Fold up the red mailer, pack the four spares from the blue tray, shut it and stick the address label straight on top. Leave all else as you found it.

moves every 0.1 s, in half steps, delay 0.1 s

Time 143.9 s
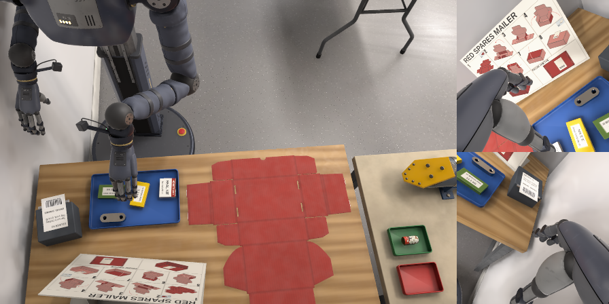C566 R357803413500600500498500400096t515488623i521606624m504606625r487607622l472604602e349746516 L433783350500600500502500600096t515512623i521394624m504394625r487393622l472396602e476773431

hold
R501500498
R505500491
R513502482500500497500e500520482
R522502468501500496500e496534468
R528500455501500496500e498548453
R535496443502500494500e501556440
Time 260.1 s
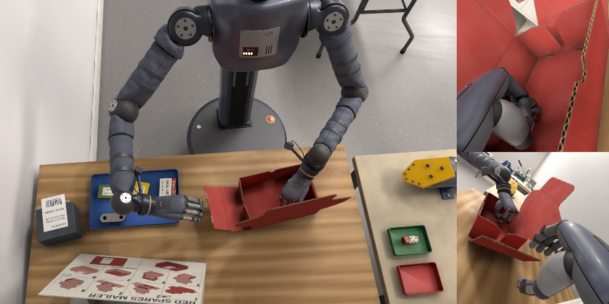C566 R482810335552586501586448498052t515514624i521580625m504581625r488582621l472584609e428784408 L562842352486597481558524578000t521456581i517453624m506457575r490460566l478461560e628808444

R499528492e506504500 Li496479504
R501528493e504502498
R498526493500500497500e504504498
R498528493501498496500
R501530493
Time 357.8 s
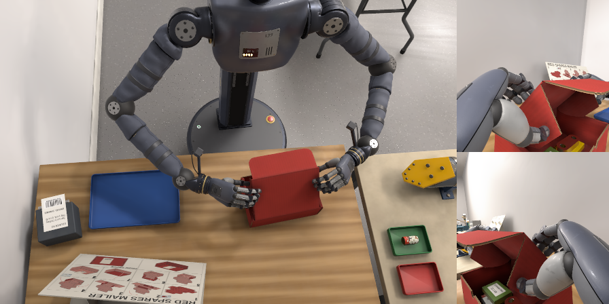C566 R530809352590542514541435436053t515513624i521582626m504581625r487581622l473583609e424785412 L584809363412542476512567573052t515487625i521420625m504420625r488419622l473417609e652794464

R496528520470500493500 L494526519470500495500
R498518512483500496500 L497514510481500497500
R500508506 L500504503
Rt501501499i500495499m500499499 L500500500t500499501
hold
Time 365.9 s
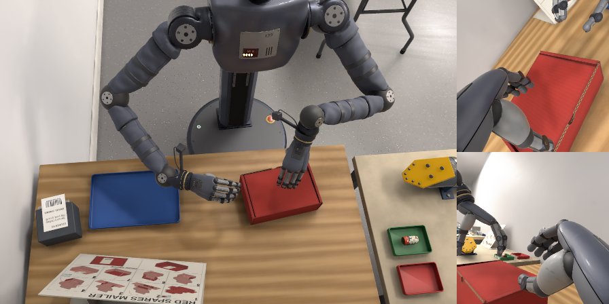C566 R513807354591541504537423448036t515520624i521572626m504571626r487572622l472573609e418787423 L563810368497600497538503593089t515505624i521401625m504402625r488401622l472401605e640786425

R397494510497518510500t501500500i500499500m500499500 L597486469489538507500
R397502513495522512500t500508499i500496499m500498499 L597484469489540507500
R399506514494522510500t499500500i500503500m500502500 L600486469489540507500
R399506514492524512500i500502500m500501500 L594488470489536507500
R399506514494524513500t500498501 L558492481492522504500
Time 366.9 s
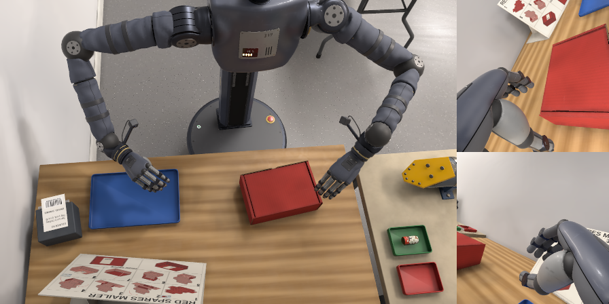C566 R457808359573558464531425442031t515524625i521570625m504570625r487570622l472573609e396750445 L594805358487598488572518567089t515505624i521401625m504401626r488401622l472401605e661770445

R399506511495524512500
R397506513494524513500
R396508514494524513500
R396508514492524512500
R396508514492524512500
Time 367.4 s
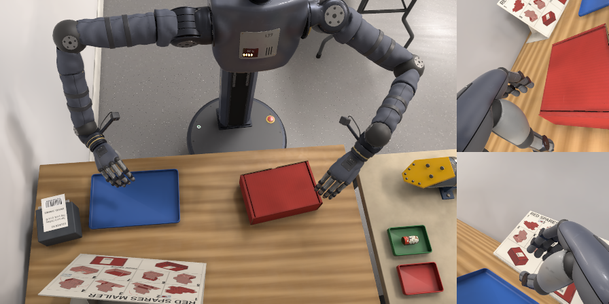C566 R429810362556563446526425440031t515524625i521570625m504570625r487570622l472573609e397732439 L594805358487598488572518567089t515505624i521401625m504401626r488401622l472401605e661770445

R398508515495524512500
R399506514495524512500
R399506514494524513500
R399508514494524513500
R399508514495526512500
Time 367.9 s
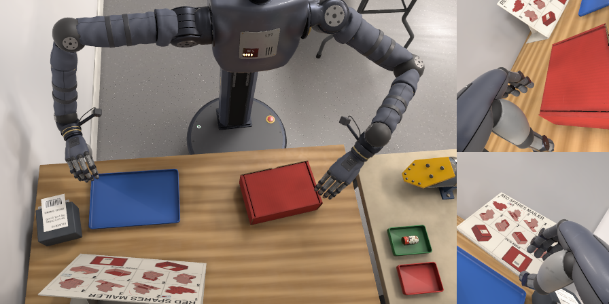C566 R400811365534565432521424439031t515524625i521570625m504570625r487570622l472573609e397730439 L594805358487598488572518567089t515505624i521401625m504401626r488401622l472401605e661770445

R400508512495526512500
R402508511494524513500
R407512508494522513500
R418516504494520510500
R442526490496516507500
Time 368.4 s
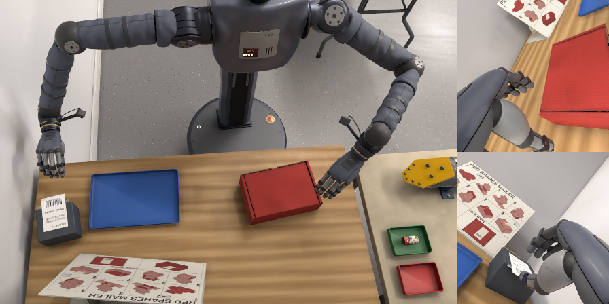C566 R372813367511563423517423439031t515524625i521570625m504570625r487570622l472573609e396737442 L594805358487598488572518567089t515505624i521401625m504401626r488401622l472401605e661770445

R467538477499510504500
R487548466
R500550463499502502500
R502532476
hold
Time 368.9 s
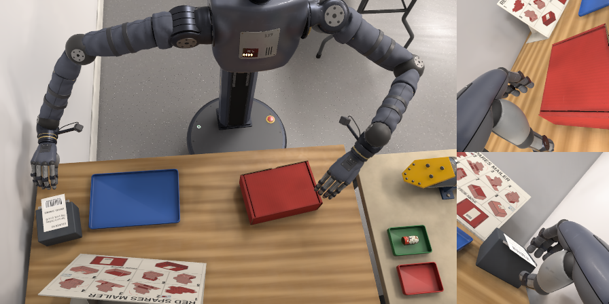C566 R366825360505562422515422439031t515524625i521570625m504570625r487570622l472573609e397756447 L594805358487598488572518567089t515505624i521401625m504401626r488401622l472401605e661770445

hold
hold
hold
hold
hold
hold
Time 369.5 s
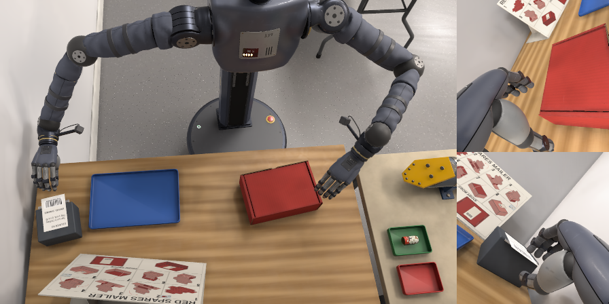C566 R366825359504562422515422439031t515524625i521570625m504570625r487570622l472573609e397758447 L594805358487598488572518567089t515505624i521401625m504401626r488401622l472401605e661770445

R500502487 Lt500495500i500506500m500504500r500503500l500501501
R502506473 Lt500488500i500513500m500511500r500511500l500507503
R504506467 Lt500488500i500513500m500511500r500511500l500508504
R503502469 Lt500489500i500513500m500512500r500511500l500511503
R503500471 Lt500488500i500513500m500512500r500511500l500512501
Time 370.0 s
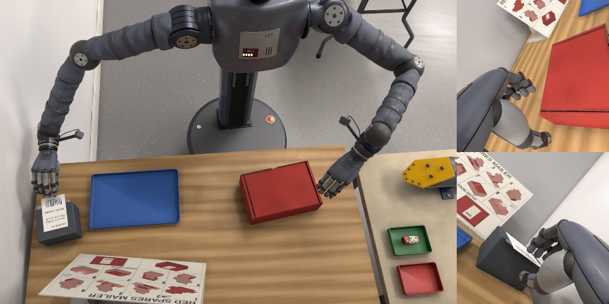C566 R366826354504562422515422439031t515524625i521570625m504570625r487570622l472573609e398762446 L594805358487598488572518567066t515494624i521414625m504411626r488411622l472408608e661770445

R504500474 Lt500489500i500512500m500512500r500512500l500513500
R502500486 Lt500490500i500512500m500512500r500512500l500511500
R501500496 Lt500491500i500505500m500512500r500512500l500511500
Lt500491500i500504500m500506500r500506500l500506500
Lt500497500i500503500m500505500r500505500l500505500
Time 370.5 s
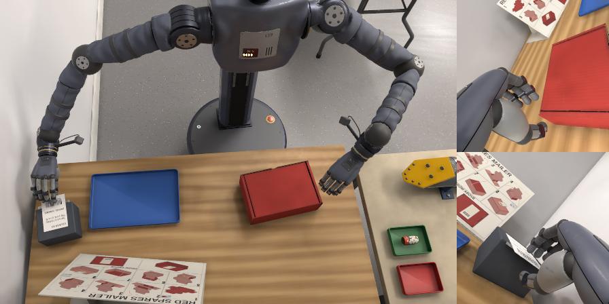C566 R367826350504562422515422439031t515524625i521570625m504570625r487570622l472573609e399765444 L594805358487598488572518567035t515479625i521429625m504430626r488428622l473427609e661770445

Lt500496500
Lt500498499i500501500m500502499r500502500
Rt500506500i500496500m500495500r500495500l500495500 Lt500498500i500501500m500501500
Lt500496499i500502499m500501499
Rt500506500i500496500r500495500l500495500 Lt501492498i500505499m500502499
Rt500505500i500496500m500495500r500495500l500495500 Lt500500501i500500501m500499500
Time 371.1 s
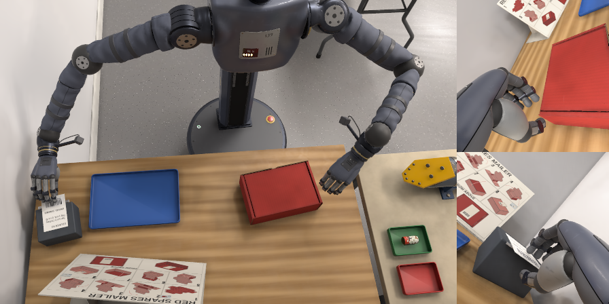C566 R367826350504562422515422439024t515528625i521567625m504566625r487567622l472569609e399765444 L594805358487598488572518567026t515474624i521433625m504433625r488432622l473430609e661770445

Rt500504500i500496500m500495500r500495500l500495500 Lt500502501i500499501m500499501
Rt500505500i500496500r500495500l500495500
Rt500505500i500495500m500495500r500494500l500495500
Rt500505500i500495500m500495500r500495500l500495500
Rt500505500i500495500m500495500r500494500l501495500
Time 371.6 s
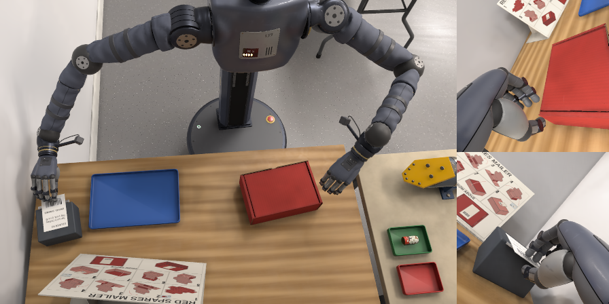C566 R367826350504562422515422439011t515535625i521561625m504560625r487560622l472562609e399765444 L594805358487598488572518567025t515473625i521433626m504433626r488432622l473430609e661770445

Rt500505500i500495500m500498500r500494500l501494500
Rt500505500m500501500r500495500l500495500
Rt500503499i500498499m500498499l500496500
Rt500506497i500496498m500497499
Rt501510496i500494498m500496499
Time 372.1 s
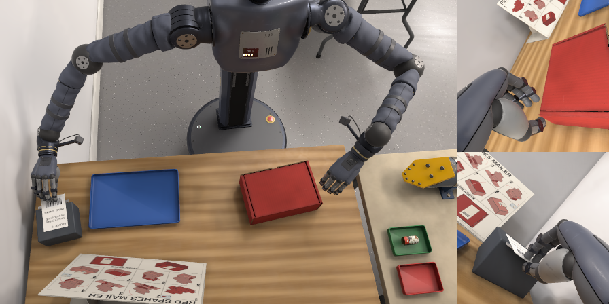C566 R367826350504562422515422439004t515539625i521558626m504557625r487552622l472554609e399764444 L594805358487598488572518567025t515473625i521433626m504433626r488432622l473430609e661770445

Rt501511496i499494498
hold
Rm500496498
Ri500494498r501499499
hold
R498498499
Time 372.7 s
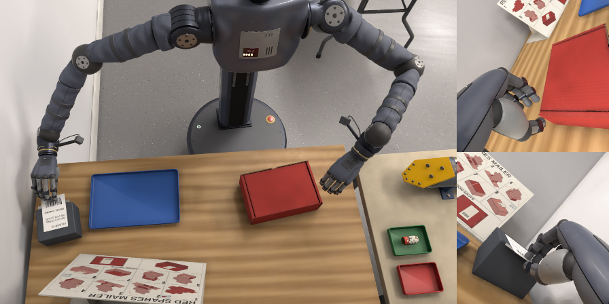C566 R367825350504562421515422439001t515540624i520557625m504557625r487551622l472553609e399764444 L594805358487598488572518567025t515473625i521433626m504433626r488432622l473430609e661770445

R499486502
R499474504
R498466509
R499458517i500494498m501497499r500498499l500499500
R499448523t500506498
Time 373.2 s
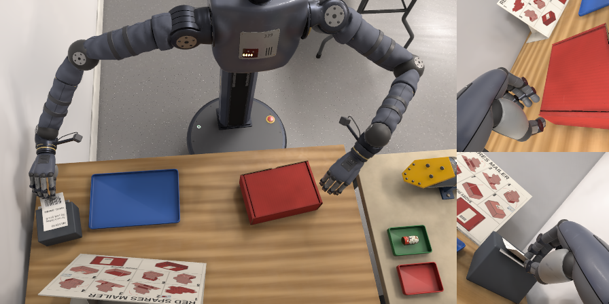C566 R367821350504562422515422439000t516543623i521555625m504555624r488552621l472553609e398758445 L594805358487598488572517567025t515473625i521433626m504433626r488432622l473430609e661770445

R497442529r499500500
R496438539r500501500
R508442541i499495498
R532456533498500499500
R557472522497502497500
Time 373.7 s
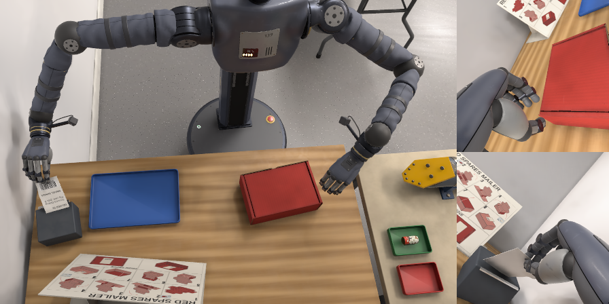C566 R367806359504562422515422439000t516543623i521555625m504555625r488551621l472552609e396735442 L594805358487598488572518567025t515473625i521433626m504433626r488432622l473430609e661770445

R580488511497502497500
R594496504494500498500
R598500502494500498500
R599500500495500496500
R599498500495500496500
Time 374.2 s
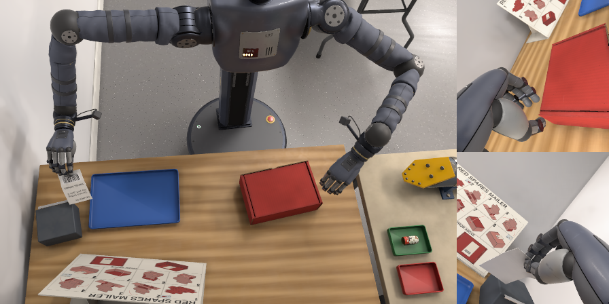C566 R388802362504559419512420442000t516543623i521555625m504554625r488551621l472552609e399722440 L594805358487598488572518567025t515473625i521433626m504433626r488432622l473430609e661770445

R598498502494500498500
R598498502
R599500500497500497500
R598500502495500496500
R598500502494500498500
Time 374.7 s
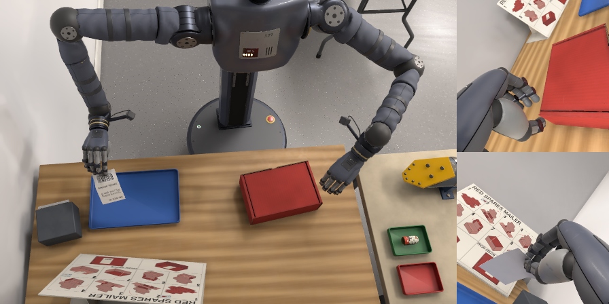C566 R415801363504556417510417445000t516543623i521555625m504554625r488551621l472552609e398722441 L594805358487598488572518567025t515473625i521433626m504433626r488432622l473430609e661770445

R597498501494500498500
R597500501495500496500
R598500502495500496500
R598500502494500498500
R598498502494500498500
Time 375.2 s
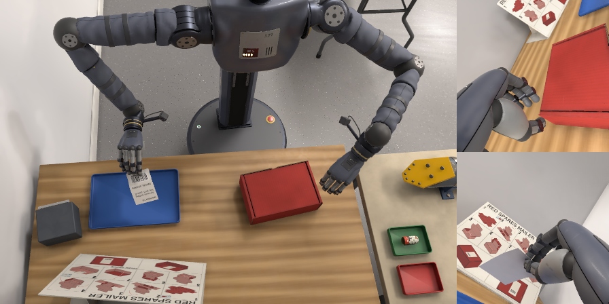C566 R442801363505551414507414449000t516543623i521555625m504554625r488551621l472552609e396736443 L594805358487598488572518567025t515473625i521433626m504433626r488432622l473430609e661770445

R598498502494500498500
R598500502
R597500501497500497500
R597498501495500496500
R598500502494500498500
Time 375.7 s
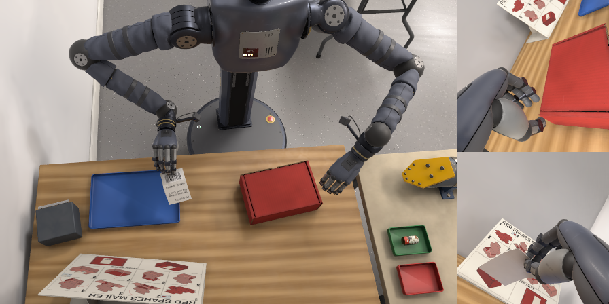C566 R469801364505548412505412453000t516543623i521555625m504554625r488551621l472552609e399764446 L594805358487598488572518567025t515473625i521433626m504433626r488432622l473430609e661770445

R598500502494500498500
R598498502494500498500
R598500502496500499500
R598500502497500497500
R598500502495500496500
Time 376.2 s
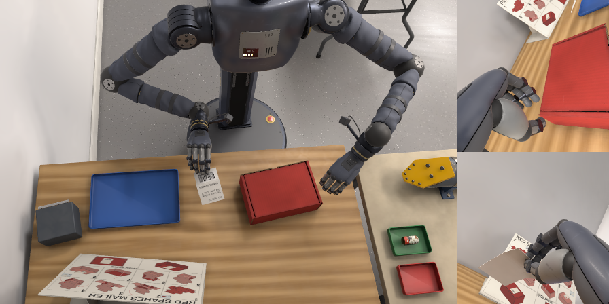C566 R496801364505543410503410457000t516543623i521555625m504554625r488551621l472552609e417795445 L594805358487598488572518567025t515473625i521433626m504433626r488432622l473430609e661770445

R598500502494500498500
R598500502494500498500
R598500502495500496500
R598500502495500496500
R597498501496500499500
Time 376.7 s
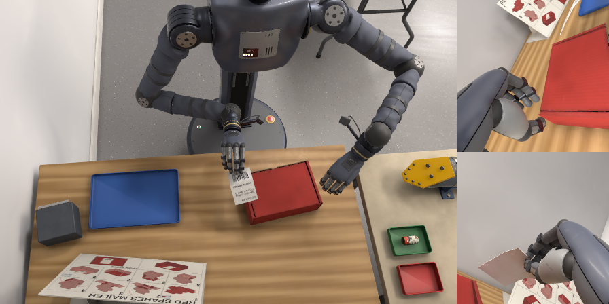C566 R524800365505539408500408461000t516543623i521555625m504554625r488551621l472552609e444814442 L594805358487598488572518567025t515473625i521433626m504433626r488432622l473430609e661770445

R597498501496500499500e596524479
R595500502495500496500e593516480 Le503492500
R590504503495500496500e590510487
R574512503e572506493
R547526506498500499500e544502498
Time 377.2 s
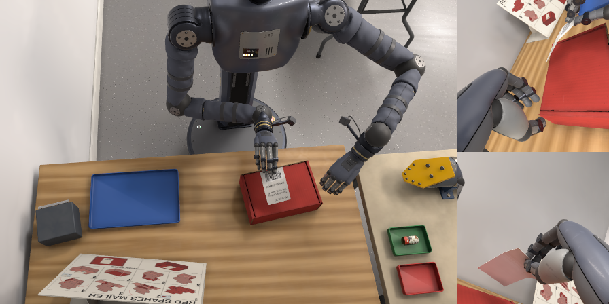C566 R550800365505534406497406466000t516543623i521555625m504554625r488551621l472552609e470821438 L594805358487598488572517567025t515473625i521433626m504433626r488432622l473430609e662769445

R522538505
R506542505
R499542507
R498534509
R497530510
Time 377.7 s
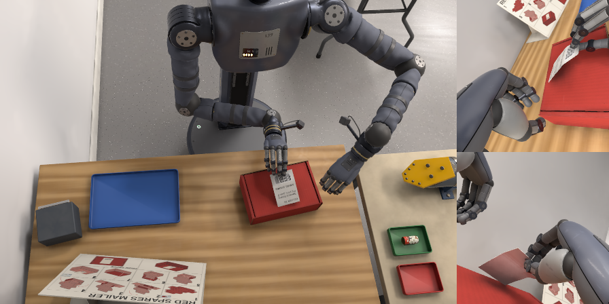C566 R557810366505533406497406467000t516543623i521555625m504554625r488551621l472552609e476821439 L594805358487598488572518567025t515473625i521433626m504433626r488432622l473430609e662769445

R495530512
R497528513
R498524512
R498516509
R499508504
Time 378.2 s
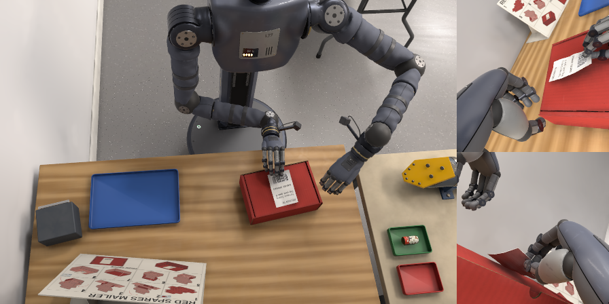C566 R556818369505533406497406466000t516543623i521555625m504554625r488551621l472552609e475822442 L594805358487598488572518567025t515473625i521433626m504433626r488432622l473430609e662769445

R499504502
hold
hold
Rt501505498m500497498 L463504495508508491500
L426510492515516479500
